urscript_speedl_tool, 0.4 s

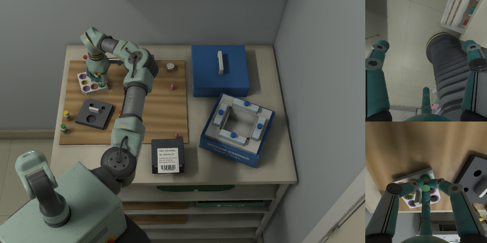R -281 1470 1129, 0 100 0, -50 0 -87, 13, tips 0 -15 146, 12 7 147, -13 7 146. L -625 1277 646, 0 100 0, 67 0 74, 142, tips 0 82 147, 71 -41 147, -71 -41 147. Base. Camera 2362, 3 84 54, 100 -4 0

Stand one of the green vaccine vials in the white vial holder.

speedl(in_tool([0.006, 0.003, -0.028, 0.00, 0.00, 0.00]), a=5) # right
rq_move(218) # right
set_thumb([0.000, -0.032, 0.011]) # right
set_index([0.037, 0.023, 0.016]) # right
set_middle([-0.035, 0.023, 0.016]) # right
speedl(in_tool([0.000, 0.000, 0.000, 0.00, 0.00, 0.00]), a=5) # left
rq_move(0) # left
set_thumb([0.000, 0.000, 0.000]) # left
set_index([0.000, 0.000, 0.000]) # left
set_middle([0.000, 0.000, 0.000]) # left
set_base([0.000, 0.000, 0.000])
